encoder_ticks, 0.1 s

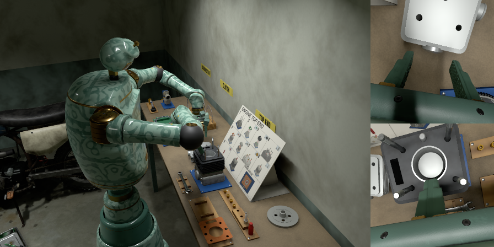R joints 93 16 -102 119 -152 96 63, 402 2 166, 37 11 -92, 27 -96 0, 0. L joints 69 70 -87 110 -115 73 109, 402 307 80, 2 -26 -96, -100 -3 -1, 58. Torso joints 354. Base. Camera 380 -1330 976, -3 89 -45, 100 0 -6
3103,2235,889,3402,324,3143,2764,0,2835,2842,1062,3297,739,2881,3285,58,354,0,0,2048

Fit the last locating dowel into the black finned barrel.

3088,2232,878,3390,320,3133,2765,0,2837,2841,1063,3295,741,2883,3282,58,353,0,0,2048
